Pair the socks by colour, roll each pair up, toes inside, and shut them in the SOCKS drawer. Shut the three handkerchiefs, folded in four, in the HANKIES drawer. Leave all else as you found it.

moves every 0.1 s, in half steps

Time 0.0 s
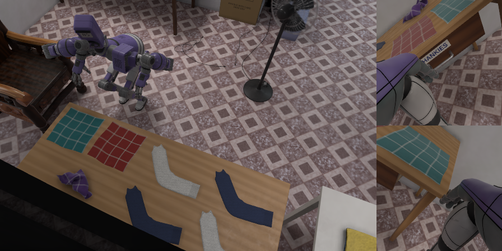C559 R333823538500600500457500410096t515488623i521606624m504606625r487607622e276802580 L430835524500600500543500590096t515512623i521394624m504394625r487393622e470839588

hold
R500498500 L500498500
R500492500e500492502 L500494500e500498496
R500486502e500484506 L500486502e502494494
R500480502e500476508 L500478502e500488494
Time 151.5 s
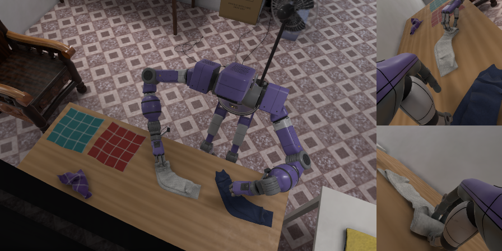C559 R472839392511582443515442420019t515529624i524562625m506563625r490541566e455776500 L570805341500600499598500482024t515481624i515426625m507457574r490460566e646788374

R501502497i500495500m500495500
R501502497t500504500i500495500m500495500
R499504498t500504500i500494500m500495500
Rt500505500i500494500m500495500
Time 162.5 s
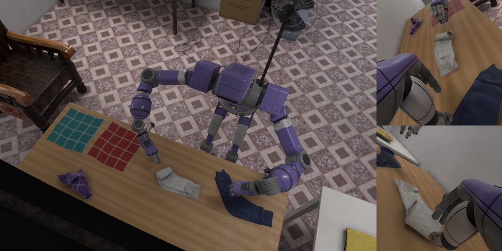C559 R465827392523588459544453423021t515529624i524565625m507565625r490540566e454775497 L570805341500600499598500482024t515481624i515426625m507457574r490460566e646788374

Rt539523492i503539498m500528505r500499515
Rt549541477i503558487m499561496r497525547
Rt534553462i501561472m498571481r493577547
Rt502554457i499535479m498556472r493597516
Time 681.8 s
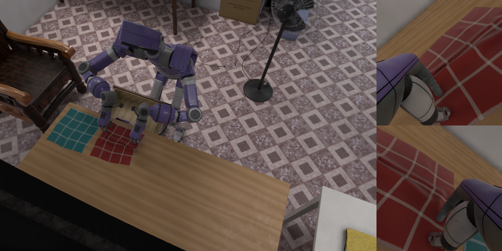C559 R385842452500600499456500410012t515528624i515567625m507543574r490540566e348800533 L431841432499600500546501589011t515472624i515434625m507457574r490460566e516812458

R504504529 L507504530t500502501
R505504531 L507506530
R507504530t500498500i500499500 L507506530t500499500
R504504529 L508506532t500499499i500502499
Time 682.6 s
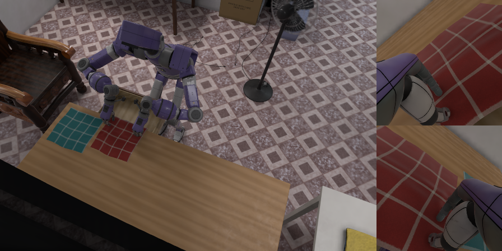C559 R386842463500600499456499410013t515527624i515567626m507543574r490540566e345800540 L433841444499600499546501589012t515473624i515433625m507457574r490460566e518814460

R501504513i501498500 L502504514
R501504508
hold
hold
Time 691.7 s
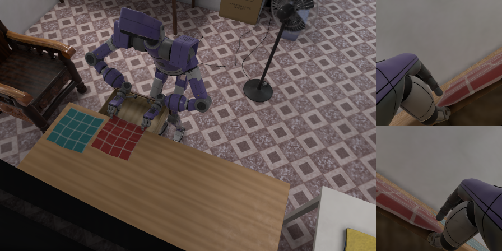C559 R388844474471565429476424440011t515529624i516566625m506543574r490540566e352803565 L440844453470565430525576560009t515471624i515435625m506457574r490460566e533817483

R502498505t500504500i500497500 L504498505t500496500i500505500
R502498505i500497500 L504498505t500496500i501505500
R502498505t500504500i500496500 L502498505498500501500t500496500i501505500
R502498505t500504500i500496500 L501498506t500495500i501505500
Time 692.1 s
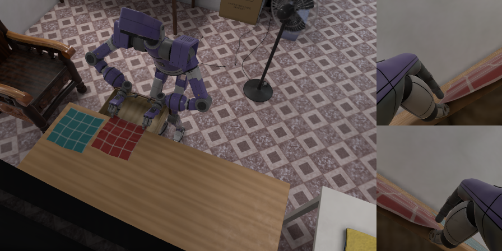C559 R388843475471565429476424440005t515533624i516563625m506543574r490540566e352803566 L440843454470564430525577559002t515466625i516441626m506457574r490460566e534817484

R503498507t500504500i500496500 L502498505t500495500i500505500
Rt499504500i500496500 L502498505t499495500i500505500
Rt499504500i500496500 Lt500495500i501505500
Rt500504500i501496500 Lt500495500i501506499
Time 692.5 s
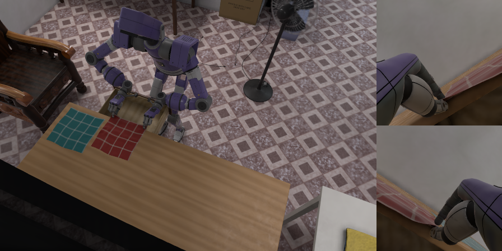C559 R389843476471565429476424440000t515538624i516558625m506543574r490540566e352803567 L441843455470564429525577559000t515461625i516446626m506457574r490460566e534817484

R500500500t500504500i500496500 Lt500493499i501507498
Rt500504500i500496500
Rt500505500i500495500 Lt500495498
Rt500506500i501494499 Lt501490496i502511496m500500498r500500498
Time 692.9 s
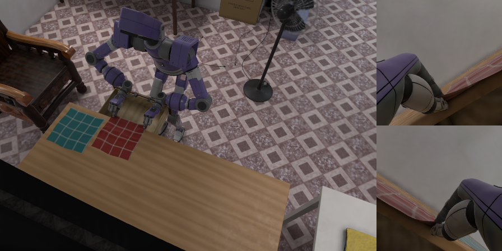C559 R389843476471565429476424440000t515541625i516555626m506543574r490540566e352803567 L441843455470564429525577559000t515460625i516446626m506457574r490460566e534817484

Ri501493498 Lt501485494i503516494m500500497r500500497
Rt500505499i501495499 Lt501484494i503517494m500500497r500500497
Rt501511496i502488496m500500499r500500499 Lm500500497r500500497
Rt502515494i503483494m500500497r500500497 Lm500500497r500500497
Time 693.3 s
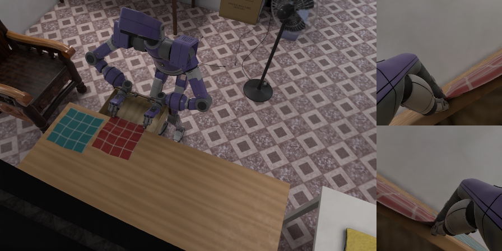C559 R389843476471565429476424440000t515541626i516554626m506543574r490540566e352803567 L441843455470564429525577559000t516461625i518448626m506457571r490460563e534817484

Rt501518494i503482493 Lm500500497r500500497
Rm500500497r500500497 Lm500500497r500500497
Rt501518494m500500497r500500497 Lm500500497r500499497
Rm500500497 Lm500500497r500499497
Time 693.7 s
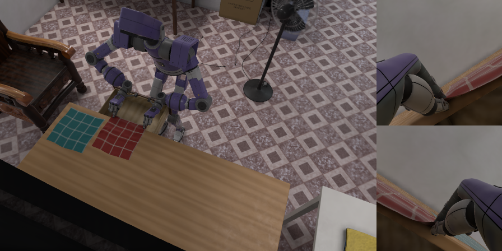C559 R389843476471565429476424440000t515542626i516553626m506543570r490541562e352803567 L441843455470564429525577559000t517461625i518448626m506456567r490459559e534817484

Rm500500497r500500497 Lm500500497
R499494498502500499500m500500497 L499494498501500497500m500499498r500499498
R499486498505500498500m500500497r500501497 L498486496505500496500m500499498
R498474496509500496500m500500497 L498474495511500495500m500499499r500498499e499488483
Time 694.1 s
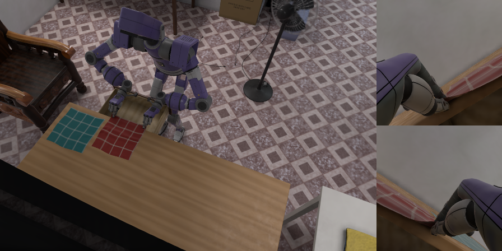C559 R389841476472566431475425439000t515542626i516553626m506544566r490541558e351802567 L441842455471566430526575560000t517461625i518448626m506456563r490458556e534817484

R495464494515500494500r500501498 L497464493516500493500e498482477
R495458489518500492500m500501498r500501499 L496458491520500491500e497482477
R495456489522500490500r500501499 L497456488522500490500e493482475
R495456489524500489500m500501499r500501499 L495456489524500489500
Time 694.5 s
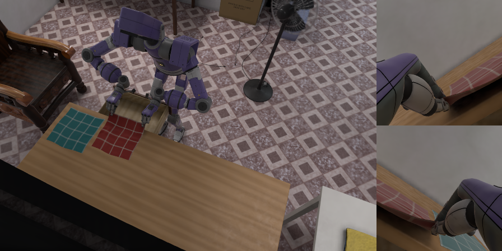C559 R388833474476576440471436429000t515542626i516553626m506544563r490542556e347796565 L440833453475577441530564570000t517462625i518448626m506455563r490456555e533813478

R496460491524500489500 L495460489524500489500
R495464489524500489500 L495462489524500489500
R495466489525500491500 L494464487524500489500
R495468489525500491500 L494470487524500489500
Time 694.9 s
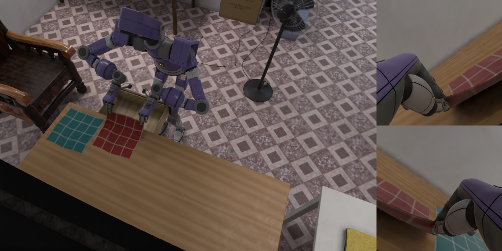C559 R387825473482588455467452419000t515542626i516553626m506545563r490543556e344790561 L439825451482588456535548581000t517462625i518448626m506455563r490456555e529809473

R496470486524500489500 L494470487524500489500
R496472486524500489500e490466467 L494470487524500489500e473476468
R495472485526500490500 L494472485524500489500e473474468
R493472484526500490500 L492472482526500489500
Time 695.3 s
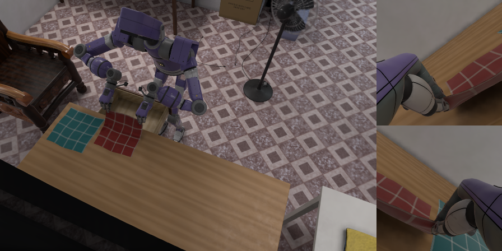C559 R386819470489595472464470412000t515542625i516553626m506545563r490543556e342783554 L438819449489596473538530588000t517462625i518448626m506455563r490456555e523804466

R493474484524500489500 L494474481524500489500
R493474484524500489500 L492474482522500490500
R493478484522500490500 L492478482522500490500
R493484484518500492500 L493482484519500494500
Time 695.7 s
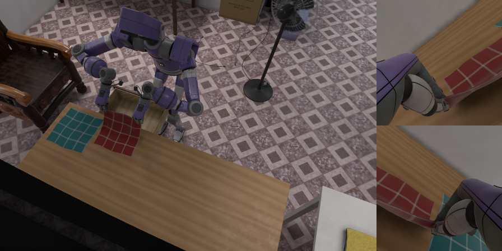C559 R385814467496599489462489408000t515543625i516553626m506545563r490543556e342778548 L437814445497599490540511591000t517462625i518448626m506455563r490456555e516800461

R496488486513500494500 L494488487514500496500
R497490493507500497500 L497492493507500497500
R499496498
hold
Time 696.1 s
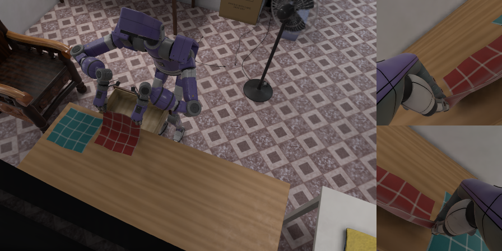C559 R384812466499600496462496408000t515543625i516553626m506545563r490543556e342777545 L436812444499600497540503592000t517462625i518448626m506455563r490456555e514799460

hold
hold
R497500493502500499500 L497500493502498499500
R493500484504498500500 L495500483504496498500
R490500474506498499500 L491500475505496498500
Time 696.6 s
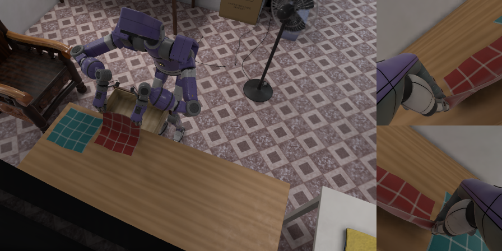C559 R383812464499600497463497407000t515543625i516553626m506545563r490543556e343777544 L436812442500600498539502592000t517462625i518448626m506455563r490456555e513798459

R488500468509498496500 L489500470508496499500
R486502463509498496500 L486500464510496498500
R482502460510498498500 L485502461509498496500
R482508460510500498500 L485508461509498496500
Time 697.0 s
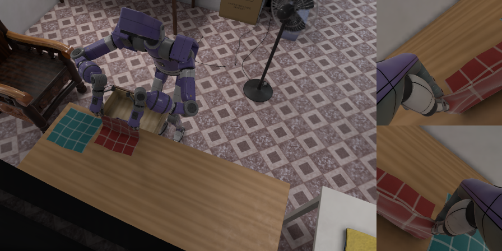C559 R380812456502600505464505407000t515543625i516553626m506545563r490543556e345777537 L433812435502600505536494593000t517462625i518449626m506455563r490456555e509796458

R484514459511500495500 L485514461509498496500
R485518461511500495500e514496468 L486518463509500496500
R483520462509500496500 L486520463510500498500
R484524463509500496500 L486522464510500498500
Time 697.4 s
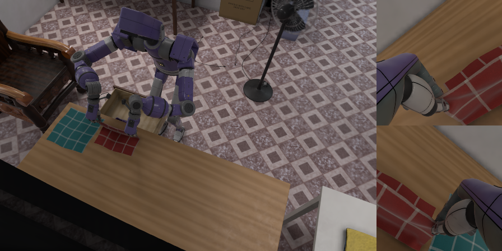C559 R377816448505599513464514408000t515543625i516553626m506545563r490543556e348776530 L430816427505599513535486592000t517462625i518449626m506455563r490456555e504795457

R486526463509500496500 L486524464509500496500
R486526463508500499500 L486526464509500496500e482488493
R486528464510500498500 L487528466509500496500
R486528469509500496500 L489530470509500496500
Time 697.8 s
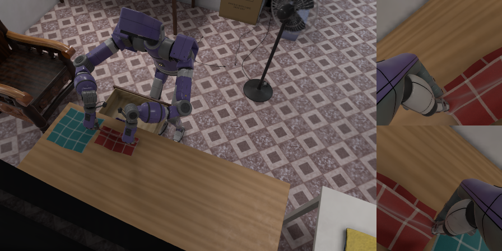C559 R374822440508597521465523409000t515543625i516553626m506545563r490543556e352778523 L427822419509597521535477591000t517462625i518449626m506455563r490456555e499793456

R487530471507500497500 L489532470508500499500
R487534471507500497500 L490532472508500499500
R490536472510500498500 L490534474507500497500
R491536475508500499500 L489536476507500497500
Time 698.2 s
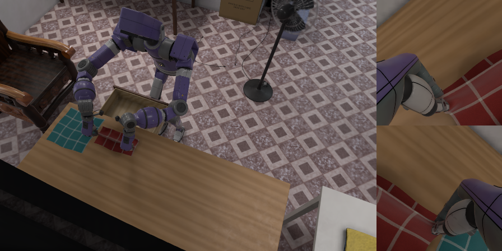C559 R371829434511595529466530411000t515543625i516553626m506545563r490543556e358779516 L425829413511595528534470589000t517462625i518449626m506455563r490456555e493792456

R491536480505500498500 L493536479507500497500
R493538484505500498500 L495536485505500498500
R494534487504500498500 L495534489504500498500
R496528491502500499500 L497530493
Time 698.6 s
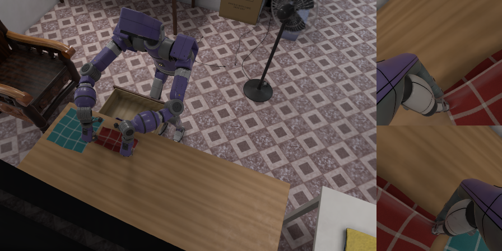C559 R370837430513594533467535412000t515543625i516553626m506545563r490543556e364781511 L423837410513594533534465587000t517462625i518449626m506455563r490456555e488791457

R498520495502500499500 L498520495502500499500
hold
L500502500
hold
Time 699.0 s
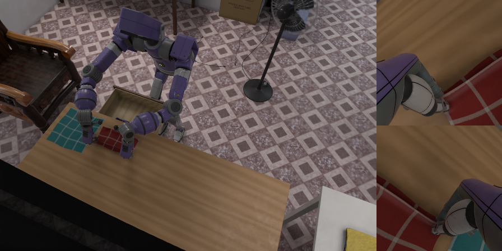C559 R370840429513593534467536413000t515543625i516553626m506545563r490543556e365782510 L423840409513593534534464587000t517462625i518449626m506455563r490456555e487792457

hold
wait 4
R501500502
Rt501510497i502489496m500500502r500499502 L501500502t499488496i500509497m500500502r500501502
R502500504t501498499i500500499m500500506r500499505 L502498504t499498498i498498499m500501507r500501505
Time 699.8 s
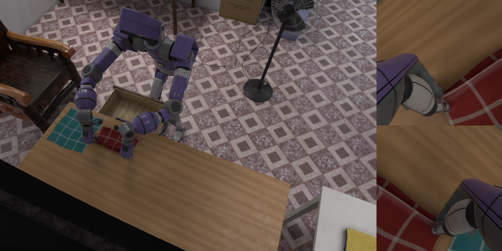C559 R370840430513593533467536413000t515543625i516554626m506545563r490543556e365782510 L423840410513593534534464587000t517462625i518449626m506455563r490457556e487792457

Rt501490499i499507499m500499510r500500507 Lt498505499i497488501m500501507r500504508
R502498504t501488499i499508499m500499508r500500507 L502500504t499506499i498486501m500500506r500502508
Rt500489499i499509499m500500502r500499505 L502500504t499506500i498485500m500500505
R501498502t500496500i500504500m500500502r500498503 L502498504t500503500i500496498m500500504
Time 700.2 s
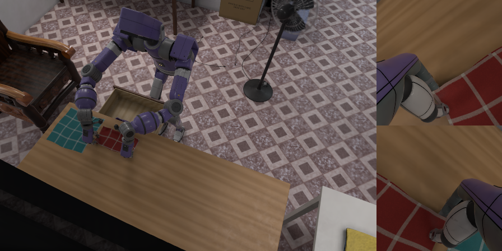C559 R370839430513593533467536413006t515532624i516561625m507544573r490542565e364782511 L423839410513593533534464587006t515468624i515437627m506456572r490460565e488792457

R502498504 Lm500500502r500500501
hold
Rt500501500 Li500501500
hold
hold
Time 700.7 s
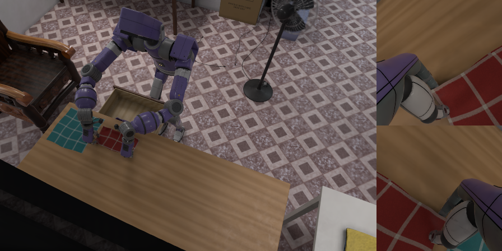C559 R370839431513593533467536413007t515531624i516563625m507544574r490540566e364782511 L423839411513593534533464587006t515469624i516438625m506456574r490460566e488792457

R491500495498502501500 L503498492496500502500
R483498490496502502500 L505498482495500502500
R476494491493500503500e493490503 L509498476493502503500
R473492494490496507500 L510492474489506505500
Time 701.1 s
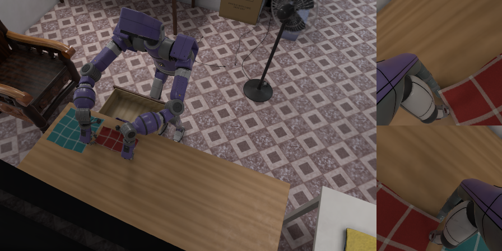C559 R366838429511595530466532411007t515532624i516563625m507544574r490540566e364781511 L425838406512595529535469588006t515469624i516438625m506456574r490460566e489792457

R472484501486492508500 L518484477485512505500
R477476508483486510500 L522478481482518504500
R482472508483482510500 L517474490481522506500
R492474506486478508500 L509474496485522505500
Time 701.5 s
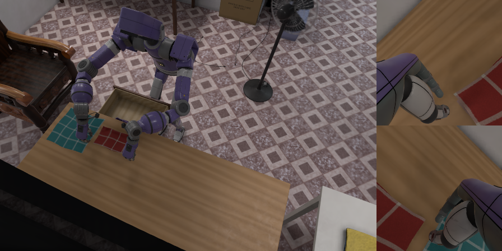C559 R361833430501598519475518405007t515532624i516563625m507544574r490540566e357780518 L429834402511598514549482586006t515469624i516438625m506456574r490460566e497793456

R501478506490476507500 L504478500488524503500
R504480509491474504500 L501480502490526502500
R506482515491472504500 L502482504490526502500
R511482519491470504500 L501480506490524502500
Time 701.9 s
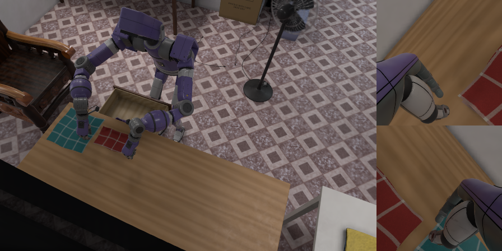C559 R362829432494599511494510401007t515532624i516563625m507544574r490540566e353780524 L429829403512599504564490576006t515469624i516438625m506456574r490460566e502793456

R513482525493470503500 L501482506491524504500
R517484528493472503500 L501484508493526503500
R517486529493472503500 L504486509492526501500e525492498
R519486533493472503500 L503486512492526501500
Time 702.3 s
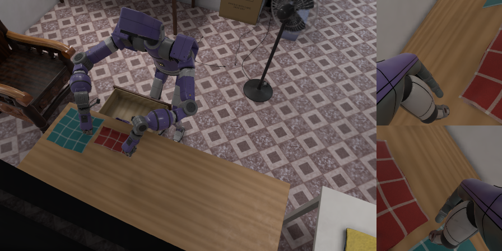C559 R365825438489599503516504401007t515532624i516563625m507544574r490540566e348780531 L429826404510599495578496562006t515469624i516438625m506456574r490460566e508792456

R520490535493474503500 L503486512493522503500
R521492532493476503500 L503490512493520503500
R516494526495482502500e487492525 L502494510494516501500
R513496518498488501500 L501498508496512502500
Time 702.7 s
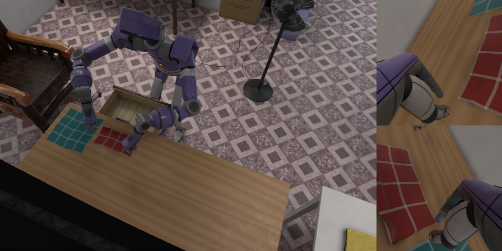C559 R369824444486599496531500405007t515532624i516563625m507544574r490540566e345779539 L430824406507599488586500551006t515469624i516438625m506456574r490460566e512792456

R508500512500494500500
L500498500
R500500500
hold
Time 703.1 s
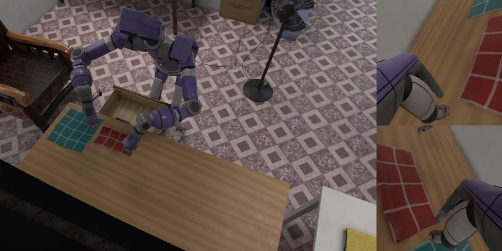C559 R370824445487599496533500406007t515532624i516563625m507544574r490540566e344779540 L430823407506599488587501550006t515469624i516438625m506456574r490460566e513792456

R502500499500498500500t500496500i499503500 L498500501t500503500i499497500
R507500501500494500500t500490500i499509500 L493500503500506500500t500508500i499492500
R513500501500490500500t500488500i499511500 L483500505499510498500t500512500i500488500
R524502500500484500500 L474502510500516500500
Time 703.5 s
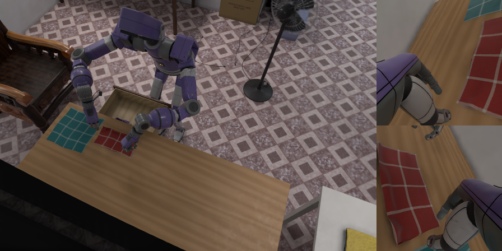C559 R372824445487599495539500408022t515521624i515572625m507544574r490540566e344779540 L427823407506599487589500545021t515478624i515428625m506456574r490460566e511792456

R532502503500478500500i500504500 L466504513500522500500i500495500
R535504504500476500500 L463504514500524500500
R538504503500472500500 L458504514500528500500
R539506500500470500500 L456506515500530500500
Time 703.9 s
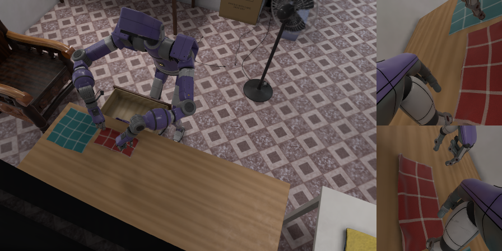C559 R380824446488599492556500417025t515519624i515575625m507544574r490540566e345780538 L418824410503599486596500526025t515481624i515425625m506456574r490460566e506791455

R538508501501470497500 L459508516500528500500
R536510502501472497500 L463510514500528500500
R535510500500472500500 L464510514500528500500
R531512497500472500500 L466512513500528500500
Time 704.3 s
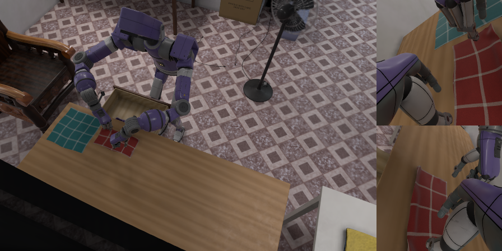C559 R388827446490599490573500431025t515519624i515575625m507544574r490540566e347781535 L410827414501599486600500505025t515481624i515425625m506456574r490460566e498791455

R531514497500470500500 L466514513500530500500
R529514496500470500500 L469514514500528500500
R529516496500470500500 L469516514500528500500
R526516495500472500500 L473516512500528500500
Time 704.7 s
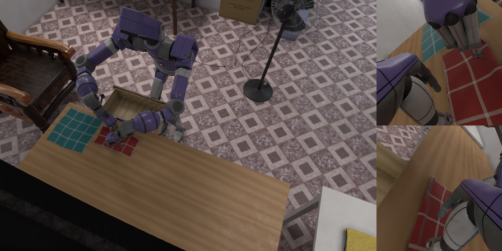C559 R395830445493599488586500450025t515519624i515575625m507544574r490540566e350784530 L403830417498599486599500483025t515481624i515425625m506456574r490460566e489790456

R527518492502472499500e516504473 L473518512500528500500
R525520491502476499500 L474520511500526500500
R524522489500480500500 L474522511500522500500
R520528491500488500500 L478528510
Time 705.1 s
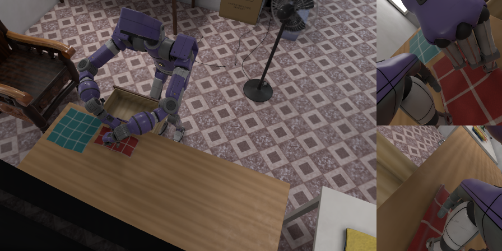C559 R400835443495599487594500465025t515519624i515575625m507544574r490540566e354785524 L397835419495599487594500466025t515481624i515425625m506456574r490460566e480788458

R516534493 L482534508
R513530494 L487530506
R509522496 L491522504
R505512498
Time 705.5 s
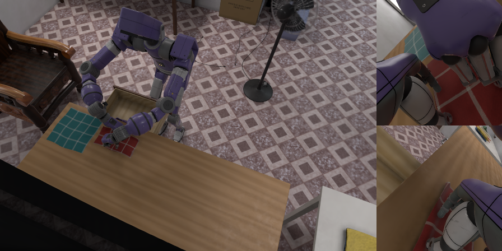C559 R403841442495599487594500466025t515519624i515575625m507544574r490540566e357788522 L395841420496599487594500466025t515481624i515425625m506456574r490460566e476790460

hold
L501500502
L501502502500502500500
hold
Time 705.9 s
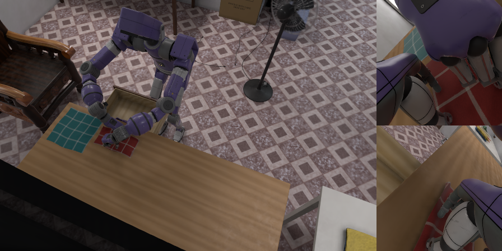C559 R403841441495599487594500465025t515519624i515575625m507544574r490540566e357789522 L395841420495599487594500465025t515481624i515425625m506456574r490460566e476790460

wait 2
R500502500
L500504500
R500502500
R500504500 L500504500
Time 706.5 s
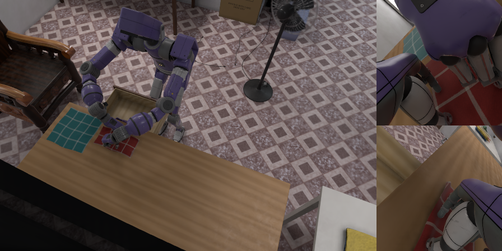C559 R403841441495599487594500465025t515519624i515575625m507544574r490540566e357789522 L395841420495599487594500465025t515481624i515425625m506456574r490460566e476790460

L500506500
hold
R500502500
Li500499500
R500504500
hold
Li500498500
hold
L502506499
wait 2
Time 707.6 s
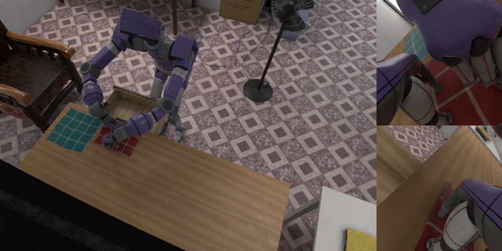C559 R403841442495599487594500465025t515519624i515574625m507544574r490540566e358789522 L395841420495599487594500465025t515481624i515425625m506456574r490460566e476790460

Rt500506500i500496500 Lt500495500i500504500
Li500509500
R499504498i500495500 Li500504500
R499506498t501505500i500495500 Lt500495500i500504500
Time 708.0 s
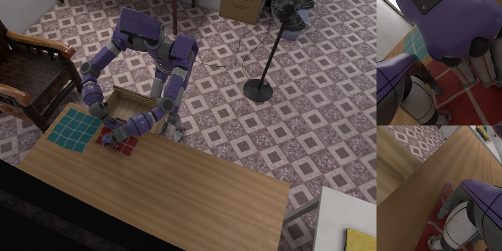C559 R403841441495599487594500465019t514523624i515571625m507544574r490540566e358789522 L395841420495599487594500465019t515477624i515430625m506456574r490460566e476790460

Li500504500
R498504501t501500500i500499500 Lt500495500
Rt501506499i501494499m500500499r500500499 Lt501497499
Rt501512497i501488497m500500497r500500497 Lt501491498i501508498m500500498r500500498
